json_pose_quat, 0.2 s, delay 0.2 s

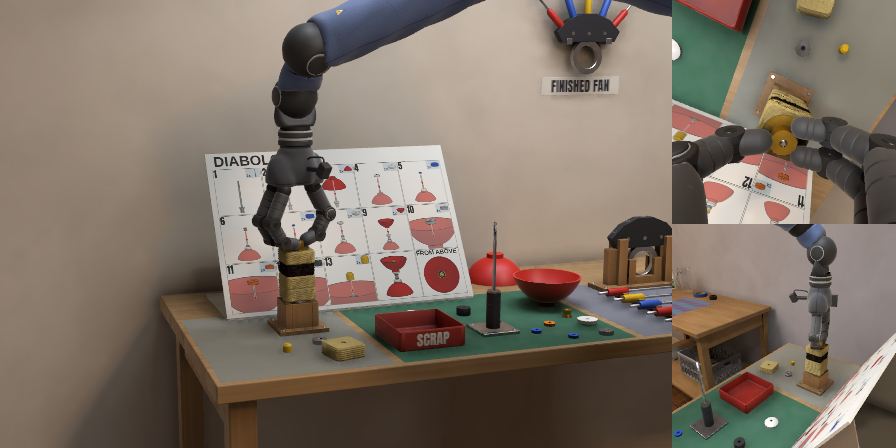R 950 1 148, 0 0 -100, 19 98 0, 16, tips 0 -22 158, 15 16 160, -15 17 160. Camera -181 1271 487, 62 -76 -17, -77 -63 -1
{"arm": {"position": [0.950, 0.001, 0.148], "rotation": [0.002, 0.096, 0.995, 0.001], "gripper": 0.016, "thumb": [0.000, -0.022, 0.158], "index": [0.015, 0.016, 0.160], "middle": [-0.015, 0.017, 0.160]}}

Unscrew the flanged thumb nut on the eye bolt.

{"arm": {"position": [0.950, 0.002, 0.149], "rotation": [0.002, -0.320, 0.947, -0.004], "gripper": 0.001, "thumb": [0.000, -0.008, 0.150], "index": [0.015, 0.003, 0.153], "middle": [-0.015, 0.004, 0.153]}}
